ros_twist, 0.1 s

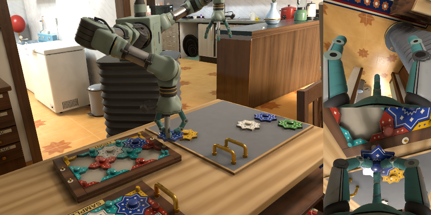R 244 -586 62, 0 0 -100, 0 100 0, 21, tips 0 -19 131, 15 8 131, -16 9 132. L 420 243 299, 0 0 -100, 0 -100 0, 142, tips 0 82 147, 71 -41 147, -71 -41 147. Base. Camera 394 -1505 507, -18 92 -34, 98 17 -6

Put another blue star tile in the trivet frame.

right_twist: {linear: {x: -0.280, y: -0.142, z: -0.002}, angular: {x: 0.00, y: -0.01, z: -0.48}}
right_gripper: {position: 0.006}
right_thumb: {thumb_x: 0.000, thumb_y: 0.000, thumb_z: 0.000}
right_index: {index_x: 0.000, index_y: 0.000, index_z: 0.000}
right_middle: {middle_x: 0.000, middle_y: 0.000, middle_z: 0.000}
left_twist: {linear: {x: 0.000, y: 0.000, z: 0.000}, angular: {x: 0.00, y: 0.00, z: 0.00}}
left_gripper: {position: 0.142}
left_thumb: {thumb_x: 0.000, thumb_y: 0.000, thumb_z: 0.000}
left_index: {index_x: 0.000, index_y: 0.000, index_z: 0.000}
left_middle: {middle_x: 0.000, middle_y: 0.000, middle_z: 0.000}
cmd_vel: {linear: {x: 0.000, y: 0.000}, angular: {z: 0.00}}
